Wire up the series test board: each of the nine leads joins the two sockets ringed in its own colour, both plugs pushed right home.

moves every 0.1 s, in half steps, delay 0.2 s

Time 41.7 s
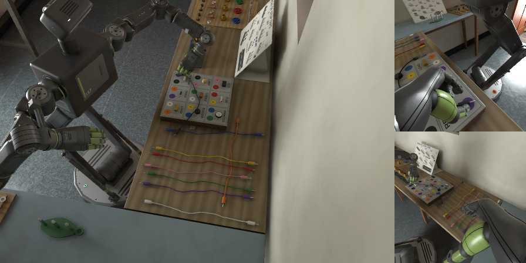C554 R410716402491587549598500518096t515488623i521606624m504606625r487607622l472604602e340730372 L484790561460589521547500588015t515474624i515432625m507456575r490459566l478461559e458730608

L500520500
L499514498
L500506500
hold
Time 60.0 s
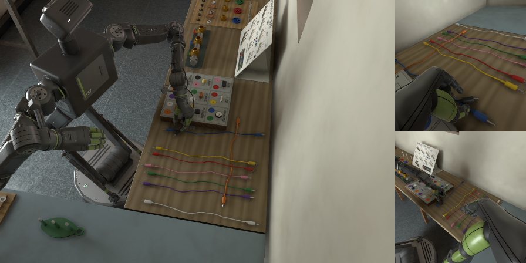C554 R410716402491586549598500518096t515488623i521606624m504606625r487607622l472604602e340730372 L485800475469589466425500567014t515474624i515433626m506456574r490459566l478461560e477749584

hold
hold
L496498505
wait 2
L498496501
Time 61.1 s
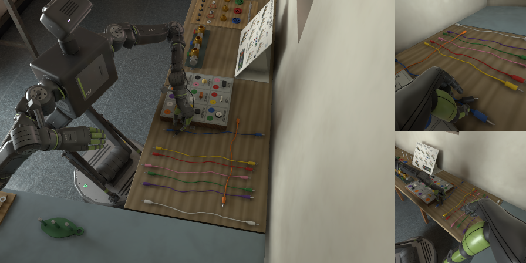C554 R410717402491586549598500518096t515488623i521606624m504606625r487607622l472604602e340730372 L485800475469589466425500567014t515474624i515433626m506456574r490459566l478461560e477749583

L499524484498514501500
L499520491500508500500
L498514497499504498500
L498508501
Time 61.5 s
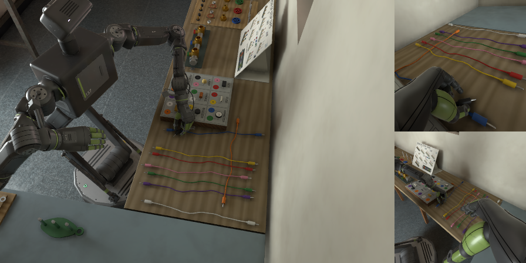C554 R411717402491586549598500518096t515488623i521606624m504606625r487607622l472604602e340730372 L485804471466589468432500573014t515474624i515433626m506456574r490459566l478461560e478751580

hold
hold
L498502501
hold
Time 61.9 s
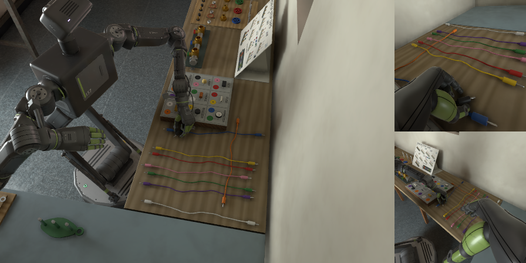C554 R410716402491587549598500518096t515488623i521606624m504606625r487607622l472604602e339730372 L485806471466589468433501574014t515473624i515433626m506456574r490459566l478461560e478752579

L495502503t500495500i500505500
L492502505
L491502508t500495500i501506500
L493502507t500496500i501506500
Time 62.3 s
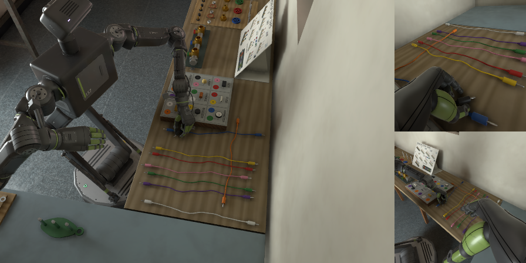C554 R410717402491586549598500518096t515488623i521606624m504606625r487607622l472604602e340730372 L485806471466589468433501574012t515473624i515434626m506456574r490459566l478461560e478752579

L494502506t500496500i501506500
Lt500501500i500502499
Lt500495499i501507498l500500499
Lt500491497i501512496m500500497r500500497l500500497
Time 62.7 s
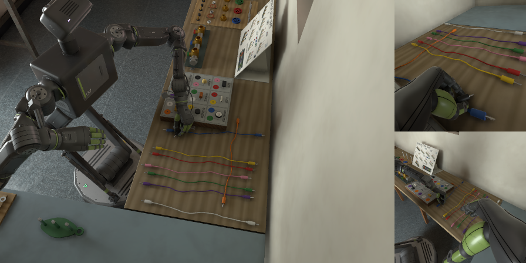C554 R410717402491586549598500518096t515488623i521606624m504606625r487607622l472604602e340730372 L484806471466589468433501574003t516467624i516440626m506456574r490459566l479460560e478752580

L497500502t501488497i502514496l501500497
L497498502m500500497r500500497
L497492502m500500497r500500497l501499498
L499486503t501490497i502511496m500500497l500500498
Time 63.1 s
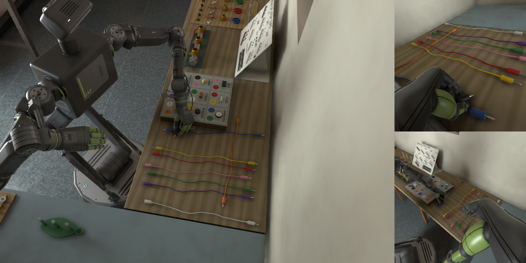C554 R410717402491586549598500518096t515488623i521606624m504606625r487607622l472604602e340730372 L484806472466589468433501574002t515466624i516442626m506456572r490459563l479460557e477752580

L499480503t500493498i501508497m500500497r500500497l500500498
L499474503t500494499i501507498m500500497l500500498
L498478501r500499498
L498488501
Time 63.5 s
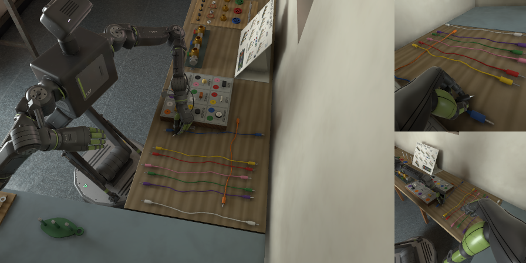C554 R410717402491586549598500518096t515488623i521606624m504606625r487607622l472604602e340730372 L484804472466589468433501574002t515466624i516442626m506456568r490460560l479460555e478751581

Lr500499500
hold
hold
hold
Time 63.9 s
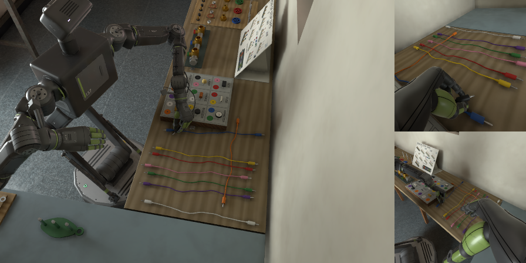C554 R410717402491586549598500518096t515488623i521606624m504606625r487607622l472604602e340730372 L483801472466589468433501574003t515467625i516442626m506456566r490459559l479460554e478750581

hold
L500480504503502498500t501492497i501508497m500500501
L502460511506506494500t501491497i501509497m500500499r499499499l500499500
L503442517510512486500l500499499e509460504
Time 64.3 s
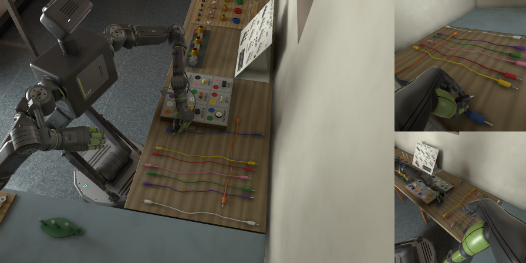C554 R410716402491586549598500518096t515488623i521606624m504606625r487607622l472604602e340730372 L483801472466589468433501574003t515467625i516442626m506456566r490459559l479460554e478750581

L504434526514518481500m500500498r500499498
L510438541517520478500t501490498i501510497l500500499
L513450558518522477500t501489497i502512496m500499498l500500499
L515464569516522476500t502487496i503514495r500500499
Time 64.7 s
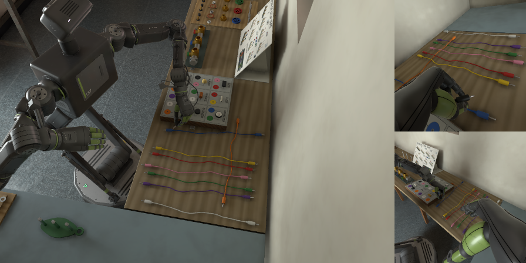C554 R410717402491586549598500518096t515488623i521606624m504606625r487607622l472604602e340730372 L484791475472594478439501580003t515467624i516442626m507456565r490458558l478459553e479742582

L516472575515522474500t502485495i503515494l500499499
L518478576515522474500t501491497i501510496m500500499r499499499
L518482576513522473500t501492498i500509497
L518484576513522473500
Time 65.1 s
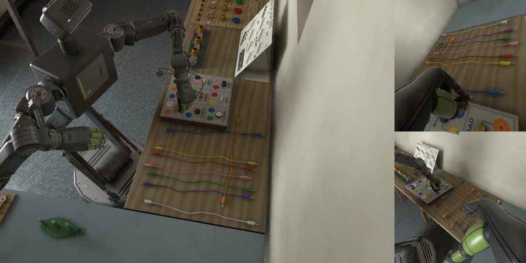C554 R410716402491586549598500518096t515488623i521606624m504606625r487607622l472604602e340730372 L488782490488599493453500588002t515466624i517443626m507455563r490458557l478459552e475735591

L516488578512522474500t502491498
L516490578511524472500m500500501
L517492579510522470500
L516492582508522471500
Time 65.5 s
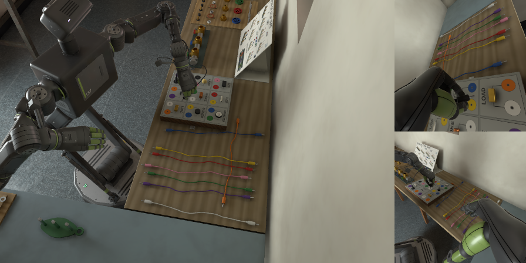C554 R411717402491586549598500518096t515488623i521606624m504606625r487607622l472604602e340730372 L493779507509600504469499595003t514467625i516442626m507455563r489457556l478458551e465731602

L516494582507522470500
L517498579505522471500
L516502582505522471500e417478538
L519506583502522470500e416482532
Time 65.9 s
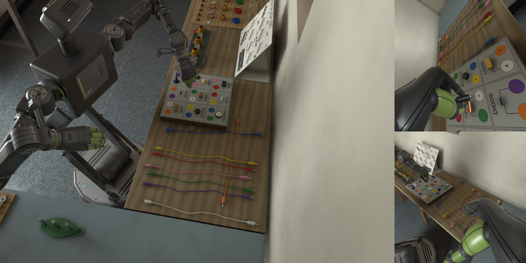C554 R410716402491586549598500518096t515488623i521606624m504606625r487607622l472604602e340730372 L497778525532594506485498599003t515466625i516442626m507455564r489457556l478458551e449726614

L517512579502522470500e420484527
L516520578501522471500e431490518
L517524572501522471500e440502514
L516528559500518474500
